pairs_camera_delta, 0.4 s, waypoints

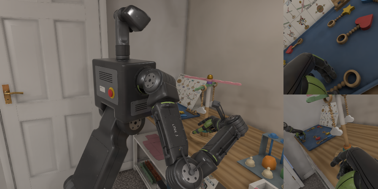R 270 160 903, -66 45 60, 52 -30 80, 47, tips 15 4 125, 16 89 126, 6 43 74, -10 40 66, -21 39 60. L 57 124 1647, 1 96 27, -91 11 -39, 22, tips 15 -28 125, 24 -65 125, 6 -65 126, -10 -40 66, -21 -39 60. Base. Camera 1383, 0 -96 -27

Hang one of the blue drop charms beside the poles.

R: position x=+0 y=+0 z=+0 rotation rx=+0.1 ry=+0.0 rz=+0.0 grip=-1 thumb thumb_x=+0 thumb_y=+0 thumb_z=+0 middle middle_x=+0 middle_y=+0 middle_z=+0 ring ring_x=+0 ring_y=+0 ring_z=-1 little little_x=+0 little_y=+0 little_z=+0 | L: position x=+2 y=+5 z=+2 rotation rx=+0.1 ry=+0.0 rz=+0.0 grip=+1 thumb thumb_x=+1 thumb_y=+0 thumb_z=-1 index index_x=+0 index_y=+0 index_z=+0 middle middle_x=+0 middle_y=+0 middle_z=+0 ring ring_x=+0 ring_y=+0 ring_z=-1 little little_x=+0 little_y=+0 little_z=+0 | base forward=+0 left=+0 turn_left=+0.0
